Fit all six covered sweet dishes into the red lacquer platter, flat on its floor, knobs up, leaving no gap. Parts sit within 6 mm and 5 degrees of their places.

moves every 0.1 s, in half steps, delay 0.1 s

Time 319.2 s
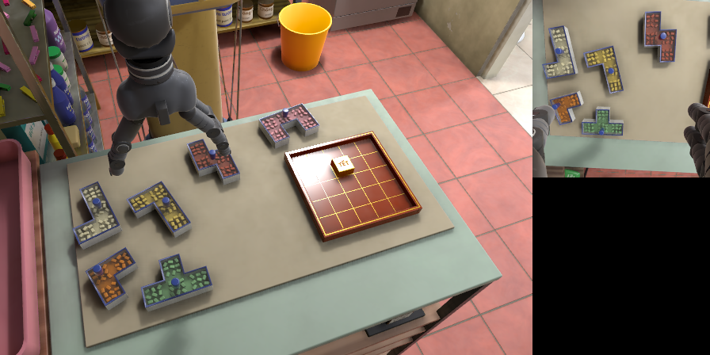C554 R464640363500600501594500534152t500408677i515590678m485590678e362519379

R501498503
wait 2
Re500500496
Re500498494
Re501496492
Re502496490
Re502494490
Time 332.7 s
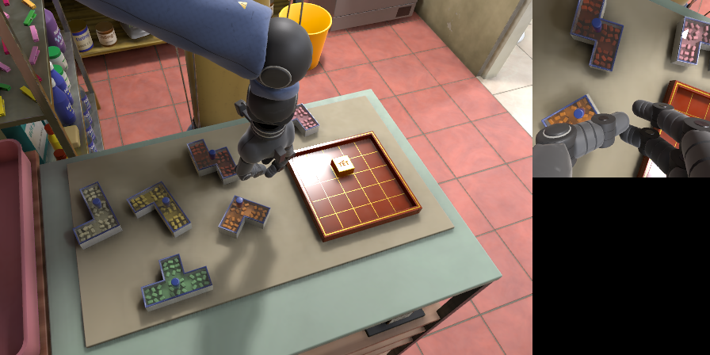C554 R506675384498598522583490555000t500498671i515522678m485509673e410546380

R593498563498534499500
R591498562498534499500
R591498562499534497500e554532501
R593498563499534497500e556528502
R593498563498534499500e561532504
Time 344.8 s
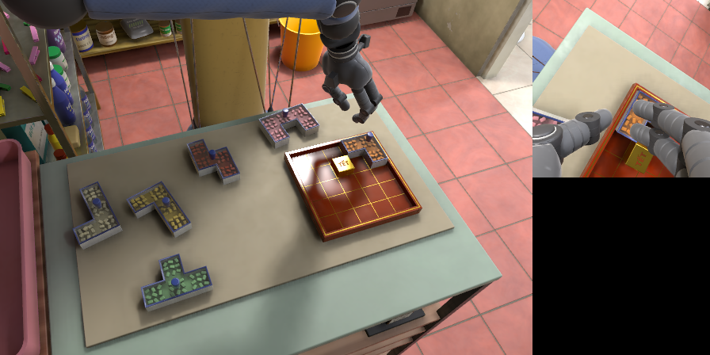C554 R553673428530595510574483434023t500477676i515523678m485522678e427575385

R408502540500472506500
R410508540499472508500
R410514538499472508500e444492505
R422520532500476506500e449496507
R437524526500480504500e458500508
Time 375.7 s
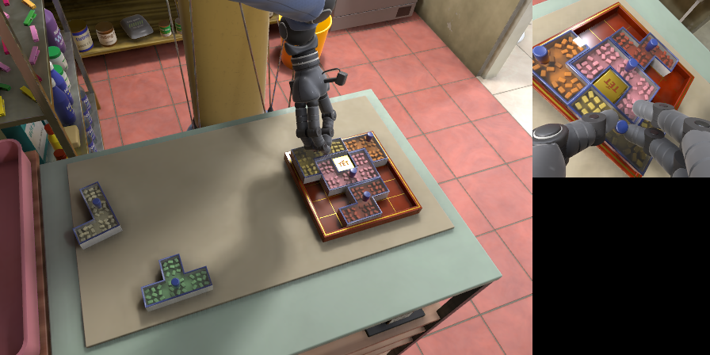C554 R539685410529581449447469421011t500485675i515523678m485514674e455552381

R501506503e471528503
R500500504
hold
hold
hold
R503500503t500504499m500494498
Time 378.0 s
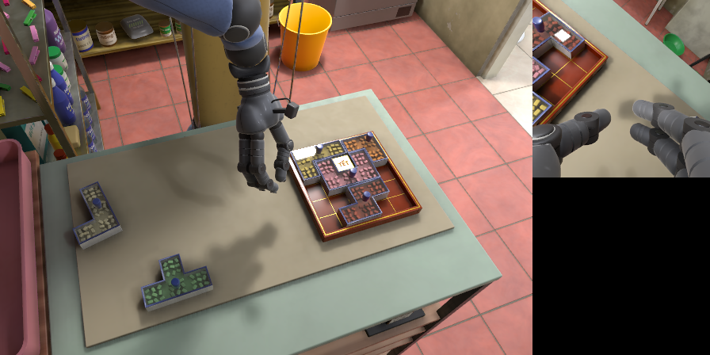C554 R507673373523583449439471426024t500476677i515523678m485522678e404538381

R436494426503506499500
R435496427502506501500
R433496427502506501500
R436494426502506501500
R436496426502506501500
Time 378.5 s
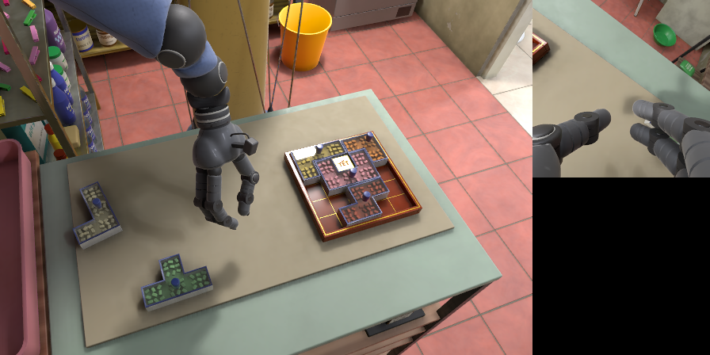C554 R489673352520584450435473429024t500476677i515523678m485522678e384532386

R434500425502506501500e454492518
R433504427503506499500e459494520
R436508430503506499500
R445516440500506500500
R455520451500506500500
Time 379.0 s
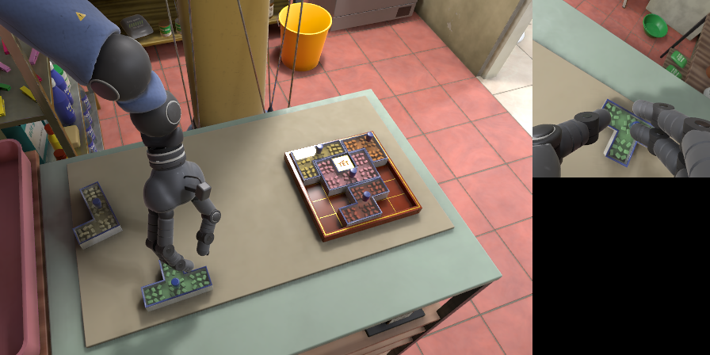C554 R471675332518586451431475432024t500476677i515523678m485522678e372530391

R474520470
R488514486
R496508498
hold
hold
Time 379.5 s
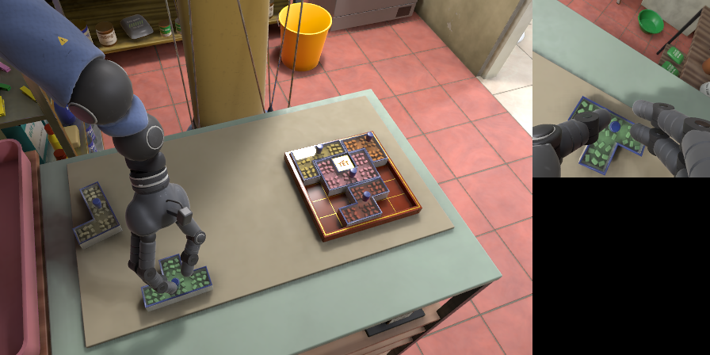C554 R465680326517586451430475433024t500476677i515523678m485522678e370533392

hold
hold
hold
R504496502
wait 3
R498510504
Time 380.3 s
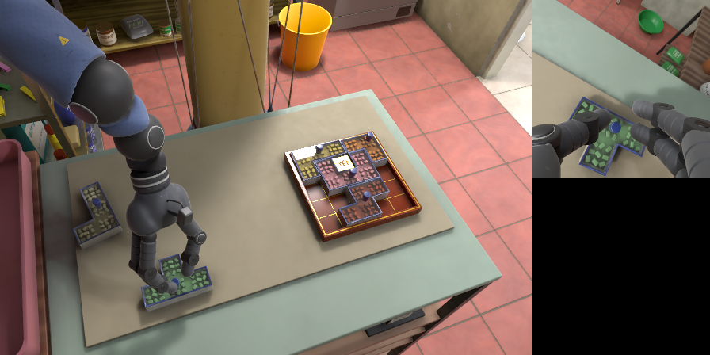C554 R466680326517586451430475433024t500476677i515523678m485522678e371533392

R498524506
R498534506
R499532502
R501524503
R503512503
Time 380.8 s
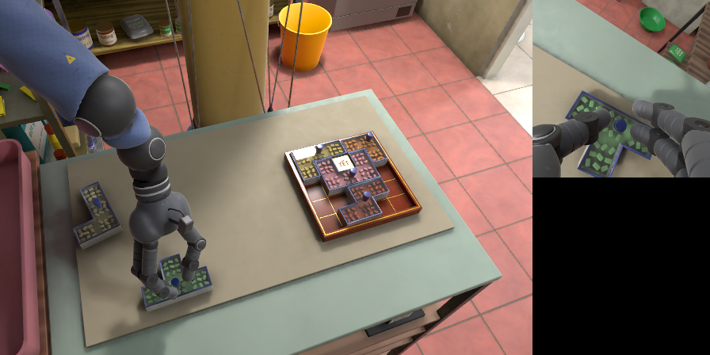C554 R465688326516586451430475433024t500476677i515523678m485522678e372537392

R501504503
hold
hold
Rm500487495
Rt500515496
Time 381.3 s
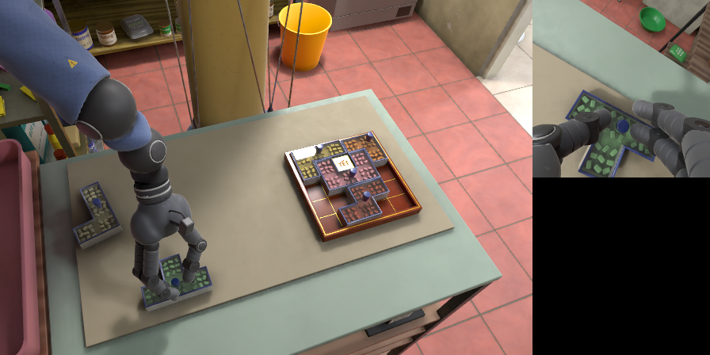C554 R465689326517586451430475433023t500477676i515523678m485522678e373539391

Rm500487495
Rm500487494
Rt500509497m500487494
hold
hold
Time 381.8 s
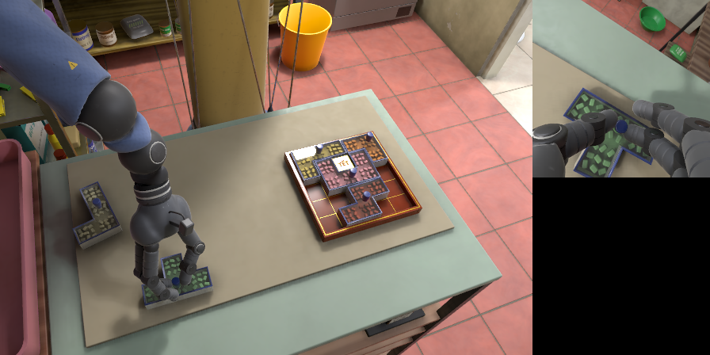C554 R465689326517586451430475433011t500484675i515523678m485514674e373539391

hold
Rm500488495
hold
hold
R501478503e503488499
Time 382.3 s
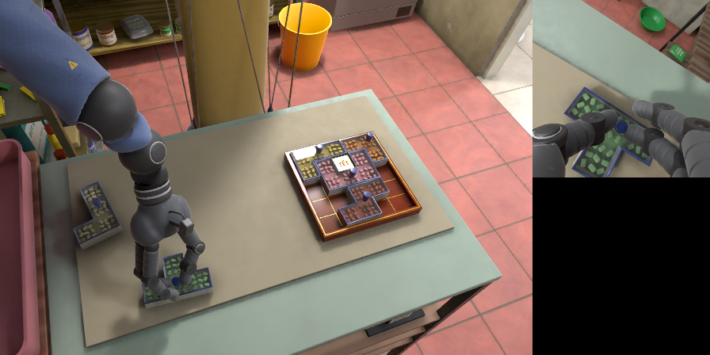C554 R465689326517586451430475433011t500484675i515523678m485514674e373539391

R504460506500502500500
R520446515500510500500
R538444529501522503500
R556452536501530503500
R567468541500536500500
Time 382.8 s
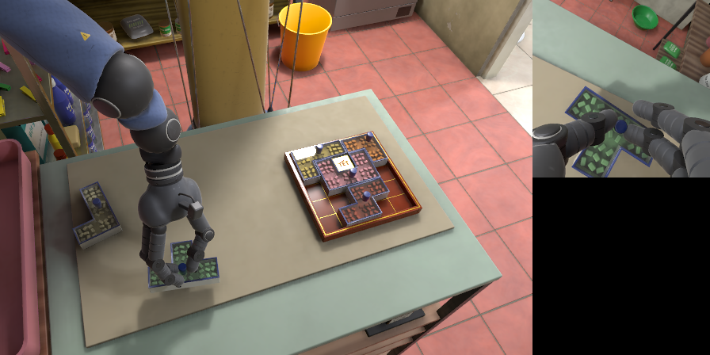C554 R470678330511586450423475441011t500484675i515523678m485513674e375534390

R570482544500538500500
R568488544501538503500
R568492546501540503500e625520465
R568496546502540501500e626522472
R568496546502540501500
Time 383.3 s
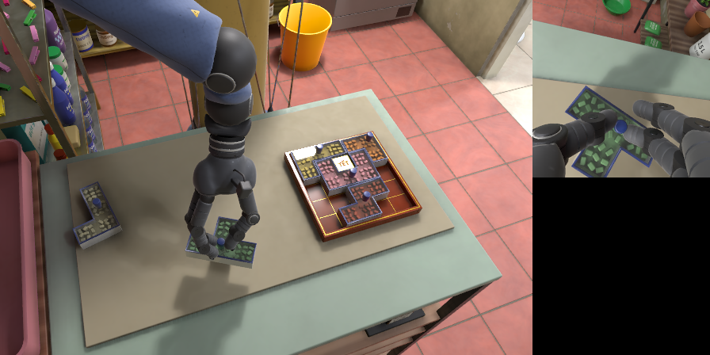C554 R487675341494586449407476471011t500484675i515523678m485513674e400537381

R568498545501540503500
R568498545499540502500e632522490
R570498546499538502500e644490493
R568498546502538501500e653470501
R568496546502540501500e646470509
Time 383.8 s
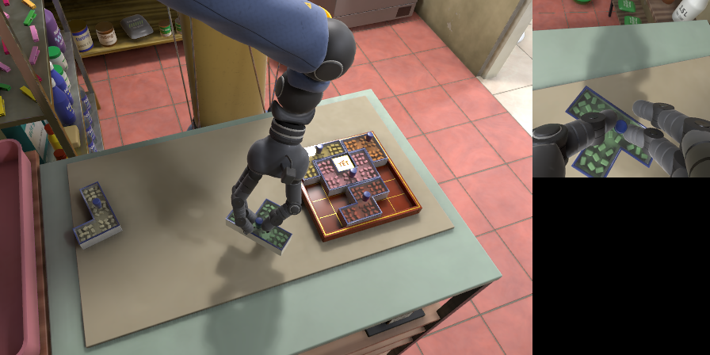C554 R505676352477586455403476504011t500484675i515523678m485513674e434540378

R568494546502540501500e638472516
R566496545500538500500e633472523
R564498544500538500500e629474528
R565496542502538501500e615488531
R564500544502538501500e604500532
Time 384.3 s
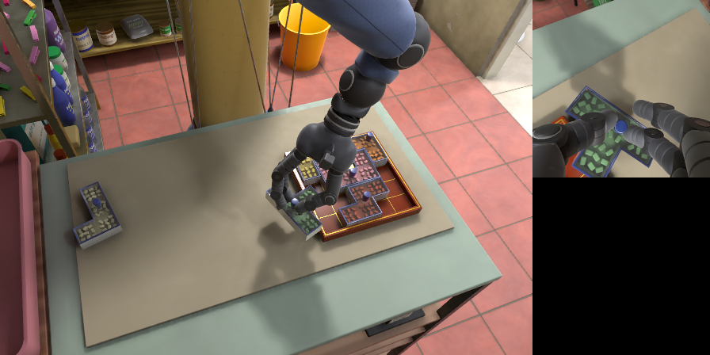C554 R522676364462586466411476539011t500484675i515523678m485513674e471530382

R562500543500538500500
R557506541500534500500
R549506533501528498500e572502530
R534506523501520498500
R521504513500510500500
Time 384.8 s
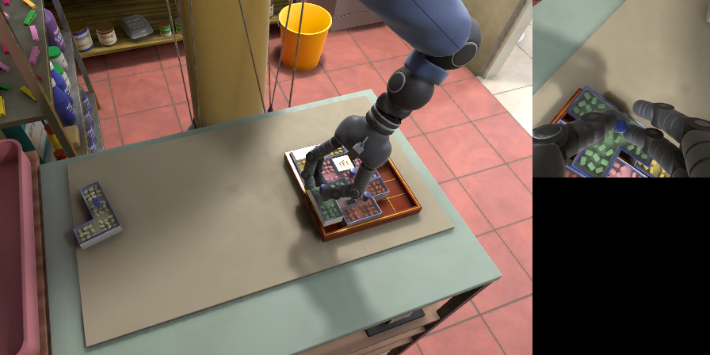C554 R537677374454587481428477565011t500484675i515523678m485513674e496531392

hold
R501498503e518490508
hold
hold
R501498503499498497500
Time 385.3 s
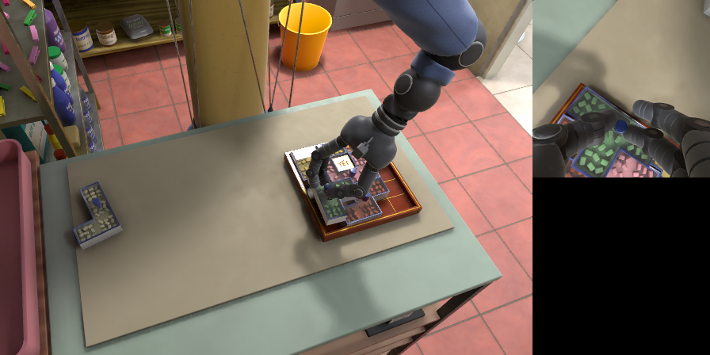C554 R538679375454587481429476566011t500484675i515523678m485513674e499530393

R503500499498494495500
R501500498497494497500
R501502498497496497500
R504508502
R503510503
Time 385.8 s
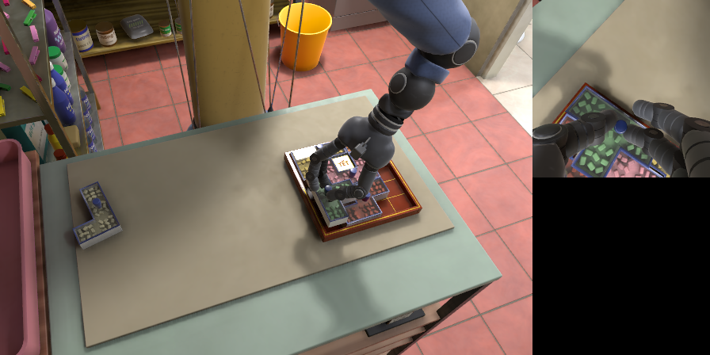C554 R538680374457588478426480564011t500484675i515523678m485513674e497530392

R501506503
R501500503
hold
hold
R497506503498500499500
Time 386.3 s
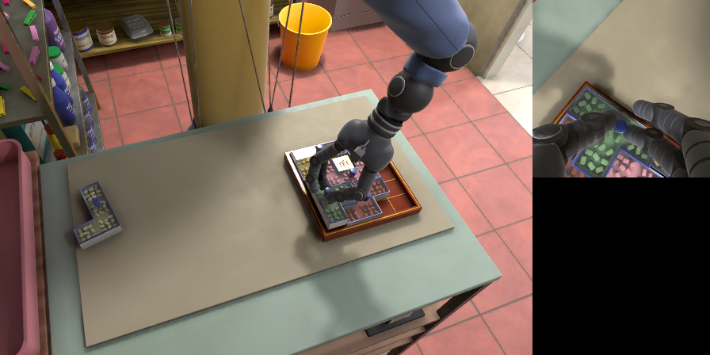C554 R538681374457588478426480564011t500484675i515523678m485513674e497531392

R494514504498502499500
R497518503
R501516503498502499500
R503512503
R503508503
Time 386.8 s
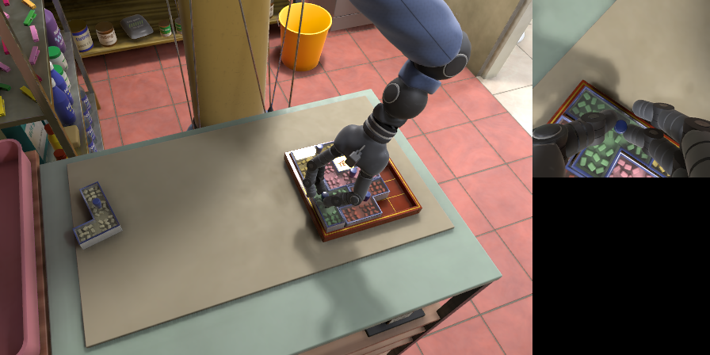C554 R537686374457588478427481565011t500484675i515523678m485513674e497534392

R501502503
hold
hold
hold
hold
R501500503t500507497m500491496
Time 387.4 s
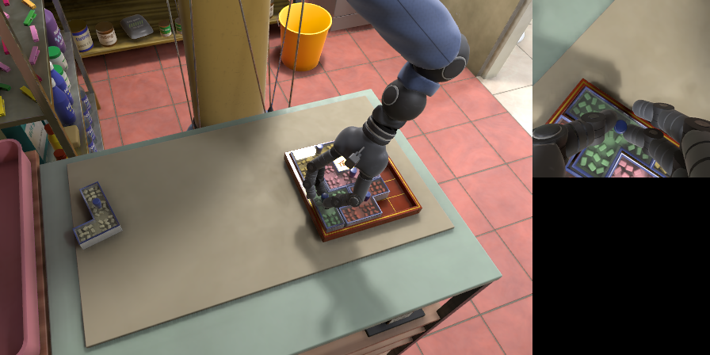C554 R538687374457588478427481565011t500484676i515523678m485513674e497535392

Rt500502499m500497499
R501500503t500499500i500501500m500501500
R499498502t500498500i500503500m500502500
R500482504t500498500i500501500m500502500
R498460504i500499500
R487442501499496502500
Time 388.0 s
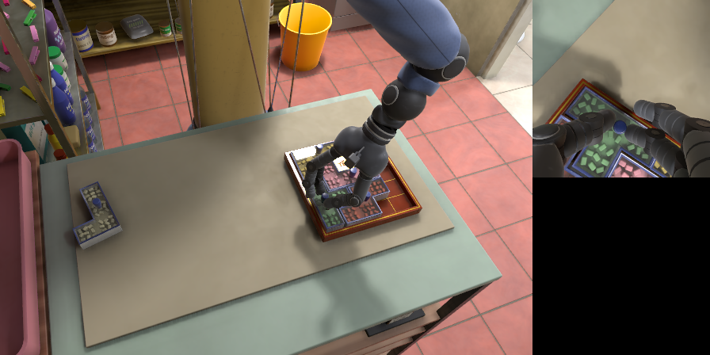C554 R538685374458588478426481565016t500481676i515524678m485515674e496533392

R468436500501492503500t500496500m500501501e471444486
R435450499502484501500m500504503e448442478
R406470496502476501500t500496501m500505503
R393486497501472503500m500505503
R391490496501472503500t500498501
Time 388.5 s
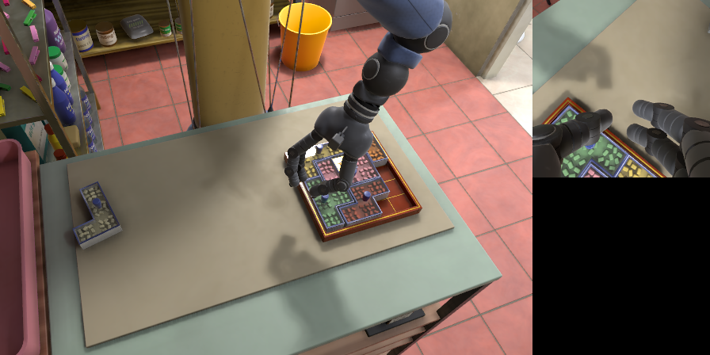C554 R524674373460588473419480555020t500478676i515523678m485519676e485520387

R392496498501472503500
R392496498499472502500m500501500e413472479
R394496499500472500500m500501500e412474483
R393496497502472501500e408478486
R390498498501472503500
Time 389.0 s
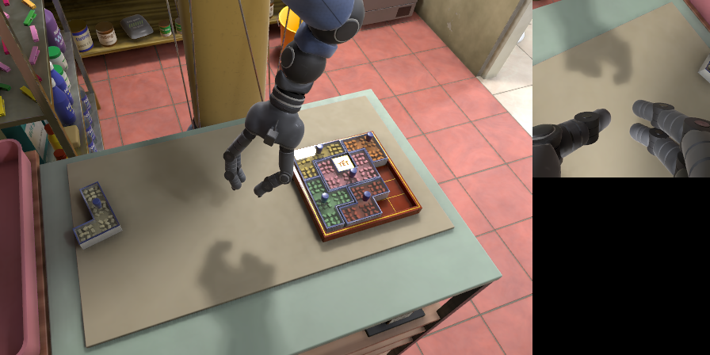C554 R495673372468587463407480531024t500476677i515523678m485522678e461511381

R393496497501472503500e385490489
R399496497501474503500e363506491
R403496499499476502500e346518496
R409498499500476500500e342522506
R416498500500478500500e344520515
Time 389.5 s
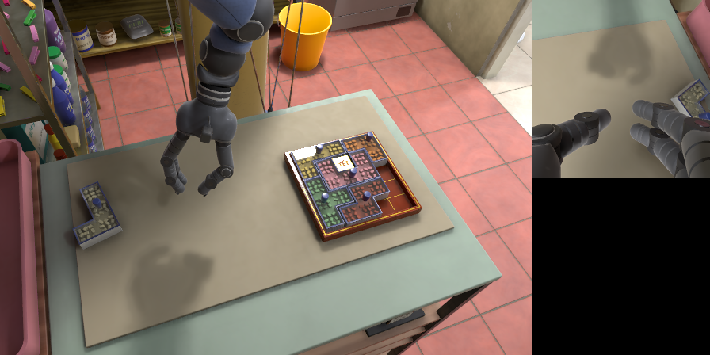C554 R466672370477587457403478507024t500476677i515523678m485522678e428509379

R420496499499480502500e349520524
R425496499499480502500e347520534
R427496498499480502500e345520544
R426498500500480500500e343524554
R427502498500482500500e346528564
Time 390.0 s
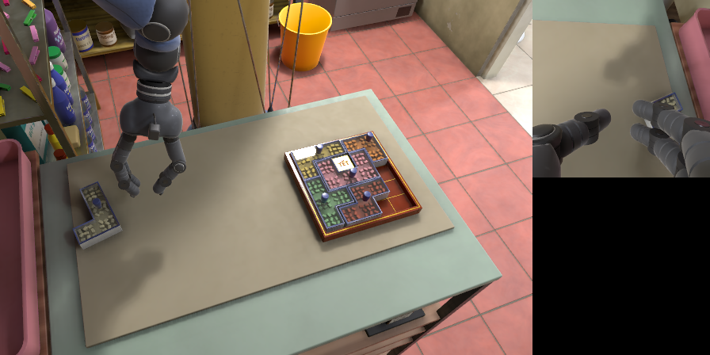C554 R444672369485587453404477487024t500476677i515523678m485522678e388514386

R429504499500482500500e347528577
R428506500498480499500e350532585
R428514500498480499500e358538591
R431522499500482500500e376542589
R452522500500486500500e412538570
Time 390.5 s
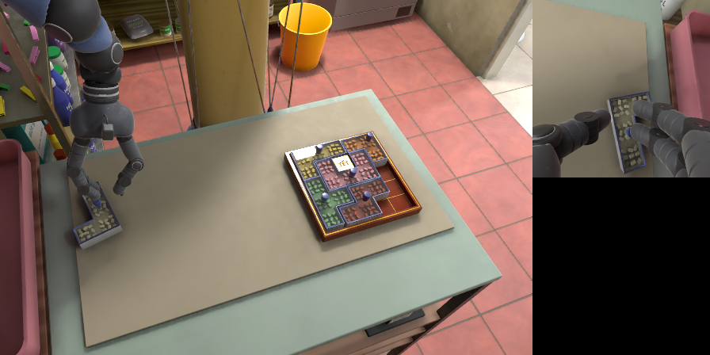C554 R423676368494587452408476469024t500476677i515523678m485522678e344523410

R478518500498492499500e452530538
R495510502e476520520
hold
hold
hold
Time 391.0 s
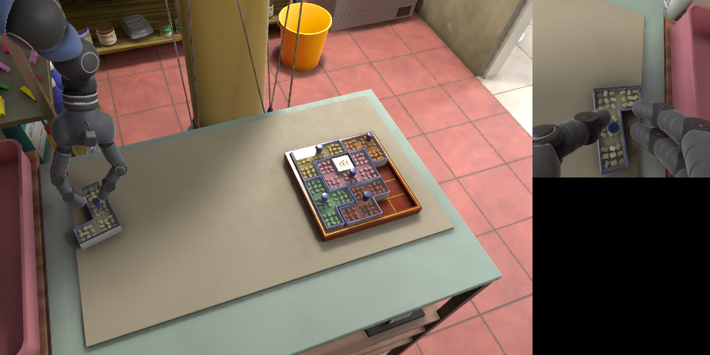C554 R418680368496587451410476464024t500476677i515523678m485522678e338527415

hold
hold
R504512506e496520505
R506526511e492538508
R505534509e491548511
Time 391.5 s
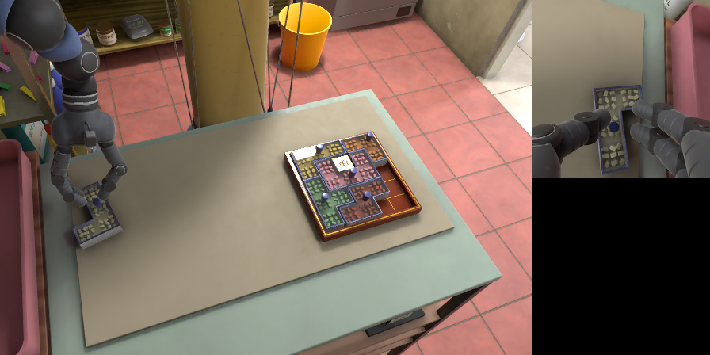C554 R418681368496587451410476464024t500476677i515523678m485522678e337528416

R503534503e489544511
R501526503e494534510
R500514504e488524512
hold
R501498503
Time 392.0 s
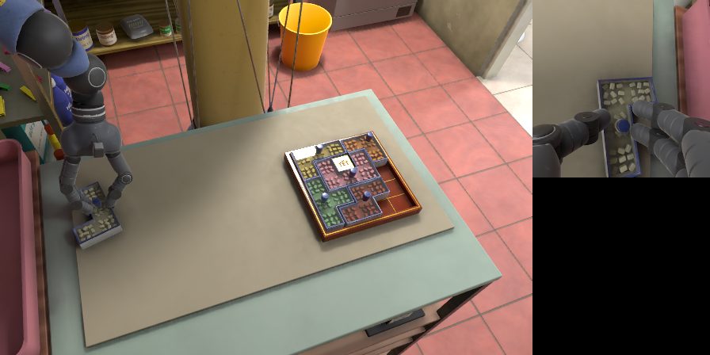C554 R418689369496587451410476464024t500476677i515523678m485522678e336539418

hold
hold
Rt500509500m500494501
Rt500516496m500487495
Rt500516495m500487495
Rt500519492m500487495
